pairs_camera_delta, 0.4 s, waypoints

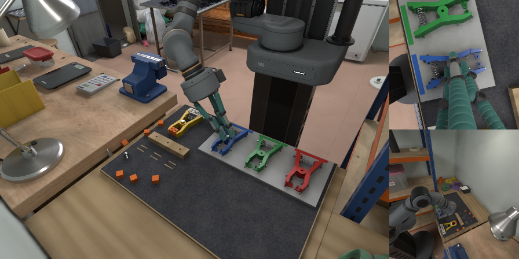R 99 14 706, 49 83 26, -22 41 -89, 16. Base. Camera 529, -7 -76 -65

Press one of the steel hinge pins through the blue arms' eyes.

position x=+1 y=+3 z=+2 rotation rx=+0.4 ry=-0.3 rz=+0.0 grip=-7 | base forward=+0 left=+0 turn_left=+0.0
